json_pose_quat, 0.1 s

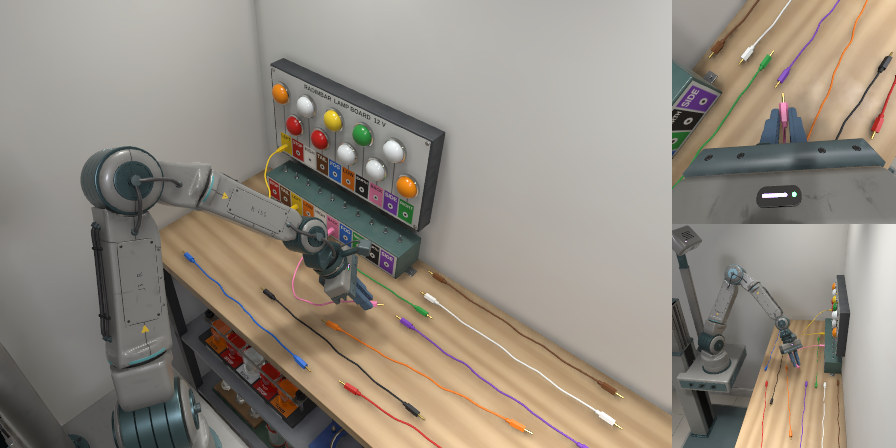R 527 -40 73, 36 -44 -82, -77 -63 0, 12. Base. Camera -47 -486 960, 54 50 -68, 69 -72 1
{"arm": {"position": [0.527, -0.040, 0.073], "rotation": [0.127, 0.863, -0.408, 0.268], "gripper": 0.012}, "base": [0.000, 0.000, 0.000]}

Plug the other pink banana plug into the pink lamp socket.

{"arm": {"position": [0.550, -0.011, 0.127], "rotation": [0.108, 0.890, -0.346, 0.277], "gripper": 0.000}}
